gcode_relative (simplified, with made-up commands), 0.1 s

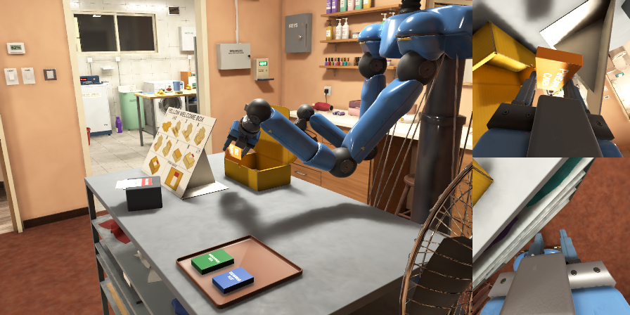R 444 -219 860, 41 0 -91, 1 -100 0, 34. L 650 149 996, 38 -62 -69, 90 6 43, 54. Base. Camera 588 1420 1316, 4 -96 -26, -100 -4 -3

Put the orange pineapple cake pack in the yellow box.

T2 G91 G1 X-13.5 Y-21.1 Z-9.3 A-0.4 B5.1 C5.9 S48.2
